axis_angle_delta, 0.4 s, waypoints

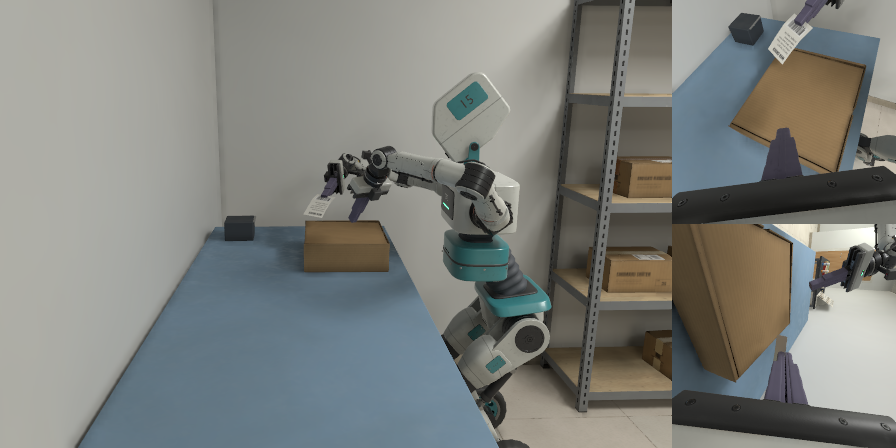R 569 -135 193, 31 88 -36, 12 34 93, 0. L 477 149 179, 32 -49 -81, -83 -55 0, 0. Base. Camera 568 2005 611, -2 -97 -24, -100 2 0

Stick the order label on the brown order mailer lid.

right position: -5.9 9.0 -1.2; rotation: -0.09 0.01 1.00 26.3; gripper: 0.0
left position: 0.0 0.0 0.0; gripper: 0.4
base: 0.0 0.0 0.0
